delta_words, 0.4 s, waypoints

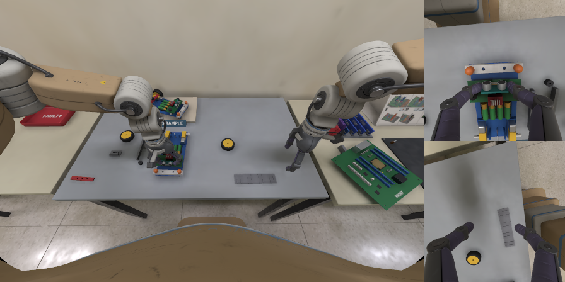R 266 438 247, 0 100 0, -25 0 -97, 75, tips 0 -46 146, 0 45 146. L -175 514 262, 0 100 -2, -100 0 3, 41, tips 0 29 145, 0 -28 146. Base. Head 0 54. Camera 1374, 0 81 58, 100 0 0

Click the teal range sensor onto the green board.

R right 0 tipaway 0t500500500i500500500 L down 2 near 1 tipaway 0 open 5t500503500i500498500 B500500500 E501500
